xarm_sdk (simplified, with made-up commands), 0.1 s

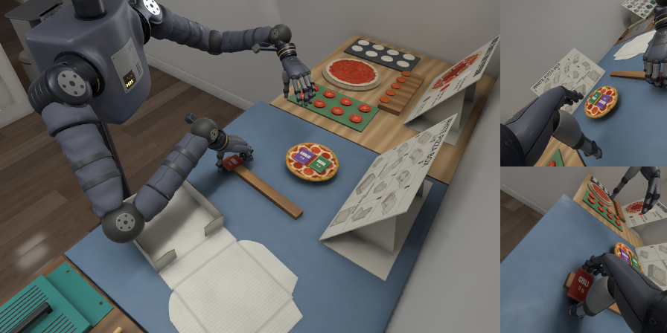R 423 -29 24, 0 0 -100, 61 80 0, 80, tips 15 -1 125, 21 94 126, 4 94 126, -13 95 122, -28 95 107. L 589 185 153, 20 -30 -93, -51 78 -36, 96, tips 15 12 123, 21 -105 124, 4 -107 125, -13 -107 122, -28 -104 102. Base. Camera 614 -795 821, -12 68 -72, 98 20 3
right.set_servo_cartesian([423.1, -29.0, 24.1, -179.8, 0.0, 142.7])
right.set_gripper_position(705)
right.move_thumb(15.1, -0.6, 124.8)
right.move_index(21.4, 94.1, 125.6)
right.move_middle(4.0, 94.0, 125.7)
right.move_ring(-12.7, 95.0, 121.8)
right.move_little(-28.0, 95.3, 106.9)
left.set_servo_cartesian([589.4, 185.4, 152.6, -158.9, 0.0, -146.9])
left.set_gripper_position(850)
left.move_thumb(15.2, 12.5, 122.8)
left.move_index(21.3, -105.1, 124.5)
left.move_middle(3.7, -106.5, 125.3)
left.move_ring(-12.6, -106.7, 121.6)
left.move_little(-27.9, -104.4, 101.9)
base.move(0.0, 0.0, 0.0)

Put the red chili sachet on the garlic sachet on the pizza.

right.set_servo_cartesian([423.2, -28.9, 24.6, -179.9, 0.0, 142.7])
right.set_gripper_position(616)
right.move_thumb(15.1, 6.4, 124.8)
right.move_index(21.4, 86.1, 125.6)
right.move_middle(4.0, 86.0, 125.7)
right.move_ring(-12.7, 87.0, 121.8)
right.move_little(-28.0, 91.3, 108.9)
left.set_servo_cartesian([589.5, 185.3, 152.5, -158.9, 0.0, -146.9])
left.move_thumb(15.4, 12.4, 123.1)
left.move_index(21.3, -105.3, 124.0)
left.move_middle(3.7, -106.6, 124.7)
left.move_ring(-12.7, -106.9, 121.5)
left.move_little(-27.8, -104.1, 102.0)
base.move(0.3, 0.0, 0.0)
